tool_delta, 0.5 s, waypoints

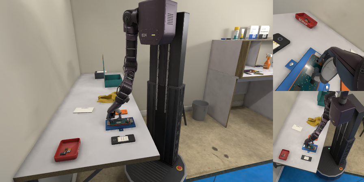R -132 474 777, 15 98 -14, -98 12 -18, 10, tips 15 23 90, 14 54 92, 5 36 62, -8 34 55, -18 32 50. Base. Camera 1257, 0 34 94, 100 1 0

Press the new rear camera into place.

R503497489500500500511t498492500i497516502m500500500r500500500l501500499 B500500500
